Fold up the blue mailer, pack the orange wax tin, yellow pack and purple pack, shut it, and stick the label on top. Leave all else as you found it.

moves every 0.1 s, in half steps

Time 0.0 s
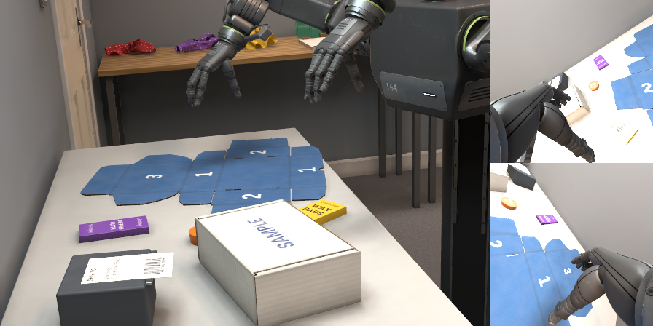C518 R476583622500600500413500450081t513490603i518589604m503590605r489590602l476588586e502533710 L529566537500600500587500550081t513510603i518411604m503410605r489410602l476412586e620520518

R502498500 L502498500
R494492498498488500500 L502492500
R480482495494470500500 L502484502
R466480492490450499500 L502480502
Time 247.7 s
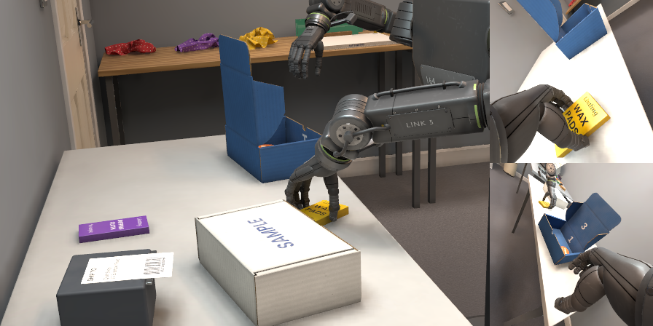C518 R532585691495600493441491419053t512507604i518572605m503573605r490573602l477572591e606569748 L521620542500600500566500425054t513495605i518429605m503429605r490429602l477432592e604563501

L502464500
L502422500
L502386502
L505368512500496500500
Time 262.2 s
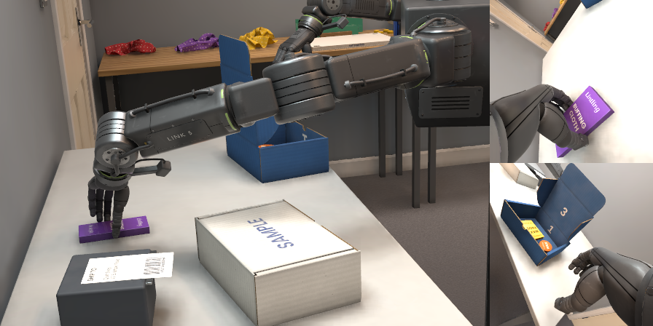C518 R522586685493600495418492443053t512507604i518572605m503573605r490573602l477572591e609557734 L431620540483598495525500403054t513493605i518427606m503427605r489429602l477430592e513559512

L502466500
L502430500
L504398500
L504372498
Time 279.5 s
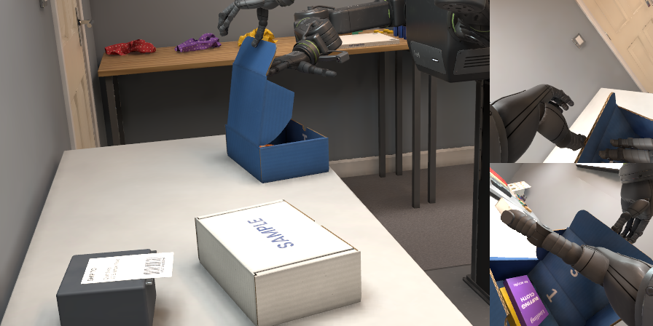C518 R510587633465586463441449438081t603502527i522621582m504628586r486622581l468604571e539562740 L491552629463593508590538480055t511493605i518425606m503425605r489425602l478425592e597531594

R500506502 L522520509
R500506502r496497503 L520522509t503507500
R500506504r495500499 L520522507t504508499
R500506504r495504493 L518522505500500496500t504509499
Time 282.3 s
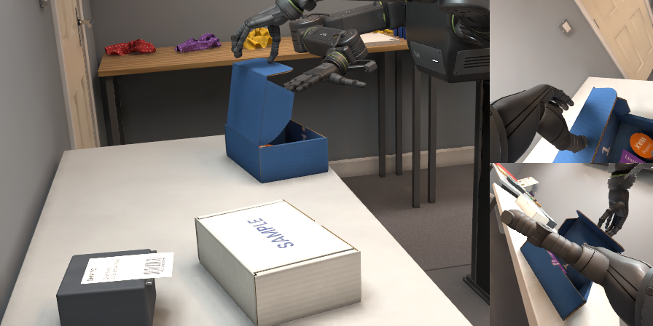C518 R530599653469589468438455435081t603502527i522621581m504630585r485621583l468604571e536569756 L498563630477597505595524479056t511494604i518425606m503425605r489425602l478425592e598532592

R519598513m500499501
R502582494504500496500 Lt502499501
R498556492
R500534498
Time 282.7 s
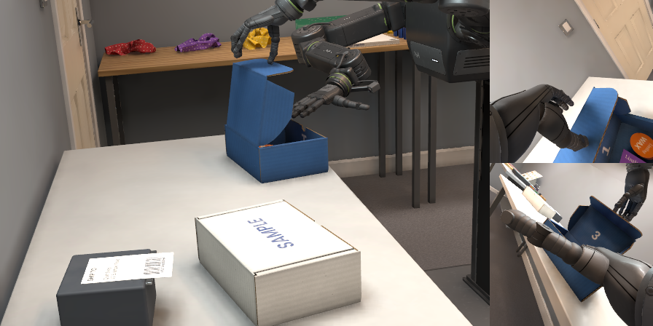C518 R532614655471591471437459434081t603502527i522621581m504629586r485621583l468604571e538576756 L498563630477597505595524479057t512495605i518425606m503425605r489425602l478425592e598532592

R502522502 Lt501500500
R502520502
R502520502 Lt502500500
R502520502
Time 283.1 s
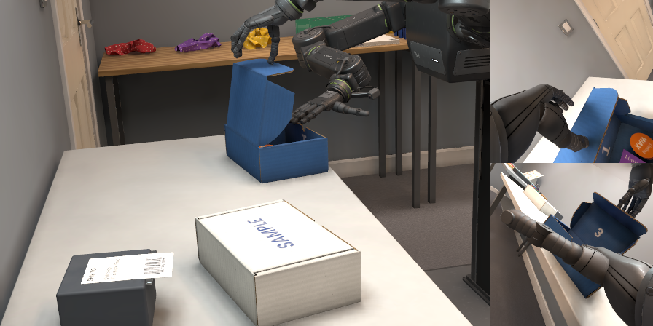C518 R532617655471591470437459434081t603502527i522621581m504629585r485622582l468604571e539579756 L498563630477597505595524479058t512495605i518425606m503425605r489425602l478425592e598532592

R502520502r499505493 Lt502500500
Rr499505493l499501498
R500512502r499504493l497503495
Rm500496504r499504493l496503495
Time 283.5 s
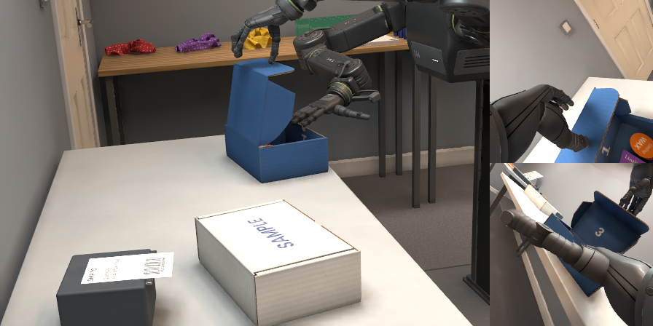C518 R532619655470591470437458434081t603502527i522621581m503633581r484627575l466607567e539581756 L498563630476597505595524479058t513496604i518425606m503425605r489425602l478425592e598532592

Rm501495506r500499500l495502495 Lt501500500
Rm501492509r500499502l495502496
Rm501487513r501498503l501499502
Rm501486514l504498503 L500506502500498496500
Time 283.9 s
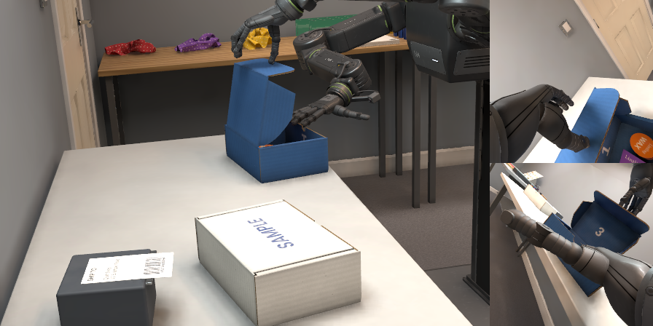C518 R532619655470591470437458435081t603502527i522621581m503632582r485626576l462608565e539581756 L498563630477597505595524479058t513496604i518425606m503425605r489425602l478425592e598532592

Rr501498503l505497505 L498512502499494490500
Rm502490511r501496504l504497505 L496520502497490482500t500499500e477482519
Rm502492509r500496505l504495507 L496524502495488478500e473482523
Rm502494508l504492509 L496526502495488476500
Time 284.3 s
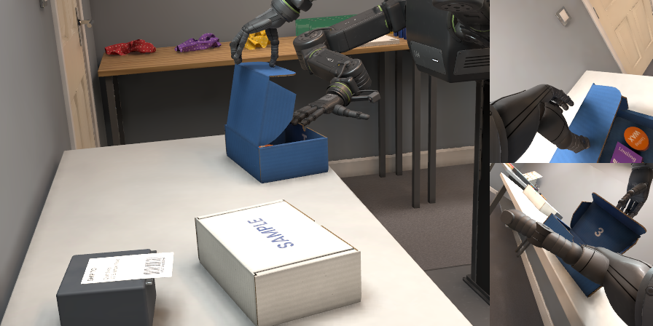C518 R532618655470590470437457435081t603502527i522621581m505630584r486623580l467605569e539581756 L498566630486599503598514483059t513497604i518425606m503425605r489425602l478425592e596530594

Rm501494507r499494506l502493508 L498526502495488476500t500499500
Rm499493508r499493507l500494507 L498528500497488476500t500498500
Rm498491510l499493507 L500530500497488476500
Rm497491510l498495505 L502530500497490476500
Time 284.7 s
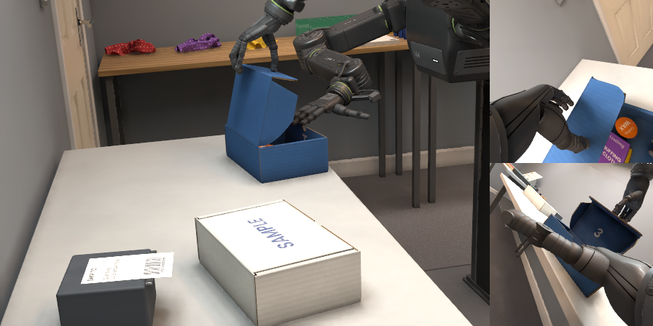C518 R532618655469590469438457435081t603502527i522621581m504630585r484620583l467604571e539581756 L498570630500600500599500490059t513497604i518425606m503425605r489425602l478425592e591529598

Rl496497502 L504530500497490476500
Rm498496504r501498503 L504530500497490476500t500497501
Rm499500499r502499502l498498501 L504530500499490476500
Rm501504494r503499502l501498502 L506530500499490478500t499497501
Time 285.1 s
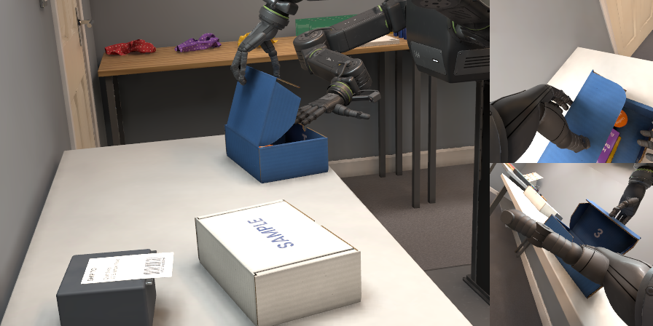C518 R532618655469590469438457434081t603502527i522621581m502631583r484622582l464604570e539581756 L499575630515599500599485496059t513497605i518425606m503425605r489425602l478425592e587529601

Rm502505493r504499502l504497503 L508532498499490482500
Rm503505493r504498503l506497505 L512532499498492492500
Rm502505492r503496505l506496506 L518530497498496506500t499496500
Rm500499501r501498502l504497505 L526530497499498518500e536504470
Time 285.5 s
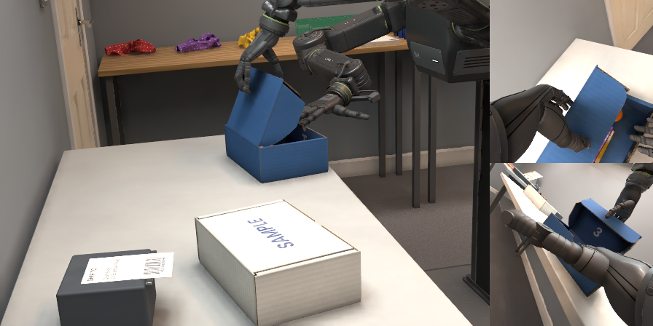C518 R532618655470590470438457435081t603502527i522621581m505636576r487624579l469605569e539581756 L502580629518598500598482500060t514497605i518425606m503425605r489425602l478425592e586530602

Rm499496506r499500500l503493508 L530530496501500524500t498495500
Rm499493509r496502497l500491509 L530530498501500528500
Rm499495507r494504494l497493507 L528530501501500528500t498494500i500503500m500502500r500504500l499503500
Rr493504493l495493507 L524528503501500528500t498493500i500505500r500505500l499503500
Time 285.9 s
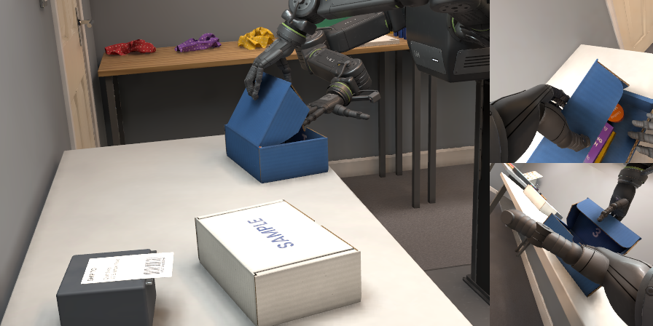C518 R532618655470590470438457435081t603501527i522621581m504631583r483627576l467605570e539580756 L506584629503600500600497500058t515496605i518424605m503426605r489427602l477427592e594531595

Rm499495506r498500500l495492508 L522528505501500528500t498494500l499503500
Rm500492509r502497505l496491508 L522528505501500528500i500504500l499500499
Rr504495507l498492508 L522530505501502526500l499498499
Rm502491509r503496505l500494506 L522532505501502526500l499497498e531544474
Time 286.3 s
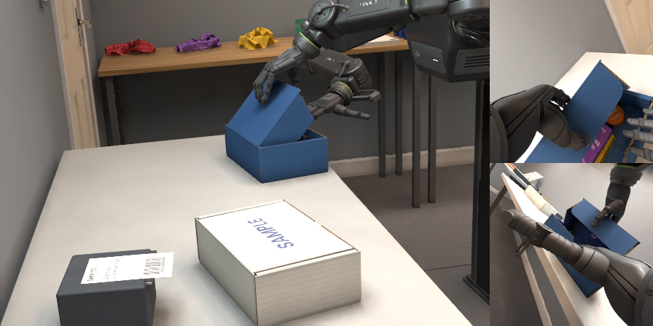C518 R532618655469590470438457434081t603501527i522621581m502630584r484624580l464604571e539580756 L509588630487599500599513500056t515494605i518424605m503427605r489430602l477431593e600535591

Rm504491509r502497503l503494507 L520536505501500526500t497498500i499503500e531550474
Rm505491509l505494507 L520538503501500526500t497499500i500502500
Rm506491509r501499502l506494507 L518540503501500524500t497499500m500499500l500497498
R502510502502500494500m505490510r501499502l505495506 L514534503499500520500t497499500i500501500
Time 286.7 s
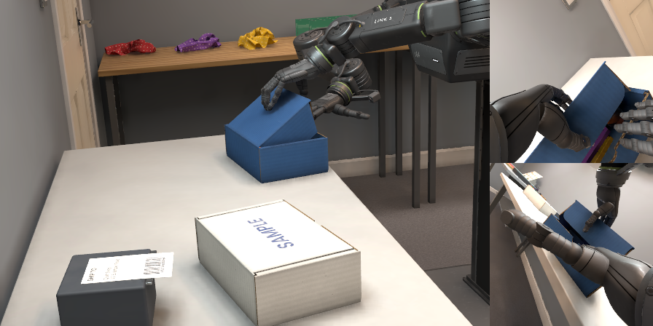C518 R532618655469590470438457435081t603501527i522621581m505629585r485622581l468604571e539580756 L512593631473596500596527500059t515497605i518424605m503426605r489430602l478431593e605543587

Rr501498503l503495505 Lt497499500i500501501l499497498
Ri500503496m501490510r500497504l500496504 L504512500
Ri500504493m500490510l497497503 Lt497495500i500503501
R502512500m498490509r499497503l496496504 Lt497491500i500506500m500502500
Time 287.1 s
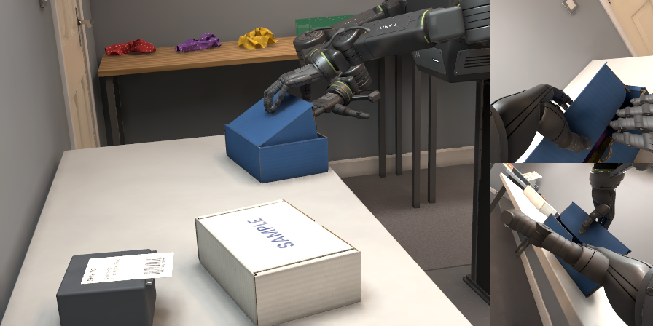C518 R532618655470590470437457435081t603501527i523623578m505629586r486622582l467604571e539580756 L512595631469595500595531500061t514498605i518423605m503425605r489430602l477431593e607545586

Rm497491509r498501498l495495504 Ll499497498
R502512502i500500499m497491509r498504494l496495504
R506508506i500499501m499492508r499504494
R509504511m501492509r501502496l500495505e498492504 Li500505501
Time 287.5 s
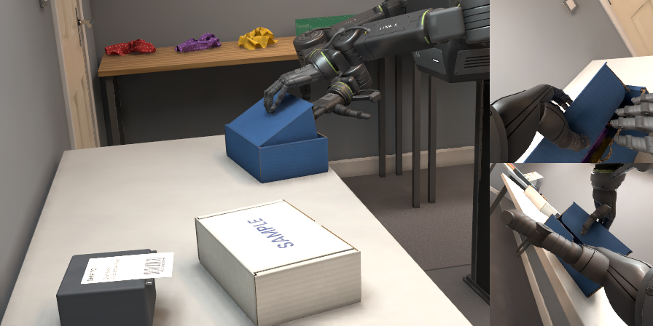C518 R533618655470590470438457434081t603501527i522621581m501629585r484624578l464603570e539580756 L512595631469595500595531500059t514496605i518423605m503425605r489430602l477431593e607545586

R513502513m503491509r502500499l503495506 L504508500500502500500t497494500
R517500517m505490510r502498503l505495507 L508512502500502504500
R527496523m506489510r501498504l506496506 L510516503500502506500t497495500i500504500
R536490534m506488511l505497504 L510518503500502506500t498496500
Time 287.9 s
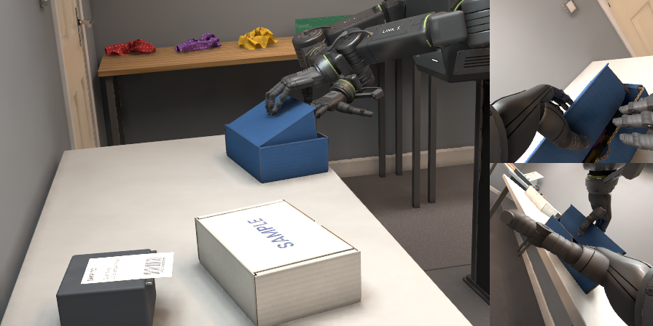C518 R535617657471591470437458434081t603501527i522620582m506628586r486623580l469600576e539579757 L513596631466594500594534499059t513496605i518423605m503425605r489430602l477431593e608547585

R539480558m505487512r500498503l501502498 L510518503500502506500t498495500i499506500m501503500
R534470574m499500500l498504495e495482560 L508518502500500506500i499505500m501503500
R523474565m496508493 L506514502t498496500
Rm496510491l498504495
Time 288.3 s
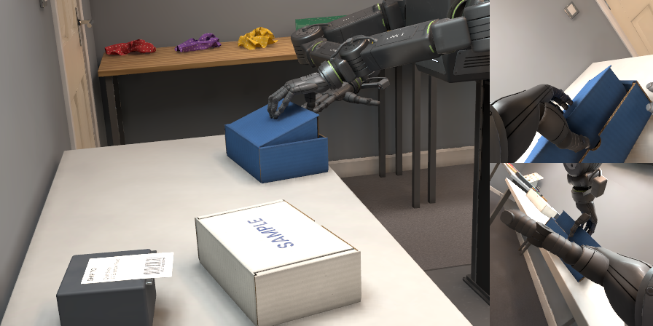C518 R540614667471591470437459434081t603501527i522620582m507622592r486622582l469601574e538578765 L514599632463593501593537499060t513496605i518423605m503424605r489430602l477430593e609549584

Rl498504495 Lt499496500i500505501m500503500l500498499
Rm498503497 Lt499495500l500498499
Rm499501499l499501498 Lt499493500m500504500l499498499
Li500506500l499497498
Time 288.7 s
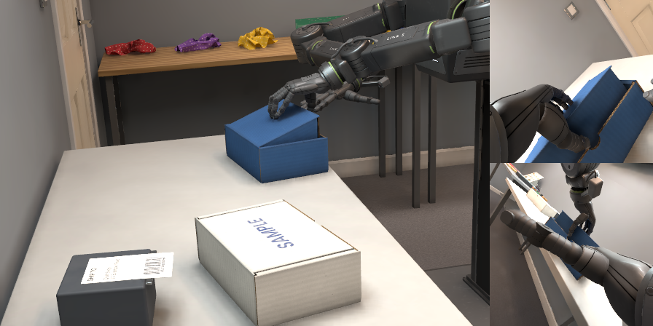C518 R541613668472591471437459434081t603501527i522621582m504629586r486622582l467605570e538577767 L514599632463593501593537499061t513497604i518423605m503424605r489430602l478431593e609549584

R492480506504496496500l501499501 L504502502t499496500i500503500m500502500l499498500
R475444511512486491500 L508506504500500496500t500501500i500499500m501500500l500499500
R461410518519476485500 L512508507m500499500r500499500
R455390520523470483500e488372541 L513510511498502494500t500503500i500499500m500499500r500498500l500499500
